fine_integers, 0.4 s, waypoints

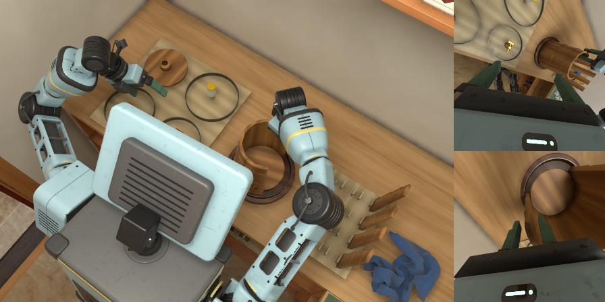R 572 -69 1101, 5 -1 -100, -98 18 -5, 36. L 393 310 1217, 25 -42 -87, 26 -84 48, 110. Base. Camera 22 -234 2292, 30 21 -93, 57 -82 0
57159,-6948,110118,-19849,23858,-615,3572,39263,30961,121684,26187,4377,2537,11000,0,0,0

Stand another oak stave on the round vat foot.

56827,-8036,115017,-20419,23328,-589,3572,39258,30961,121696,26186,4376,2540,11000,-20,-7,-2
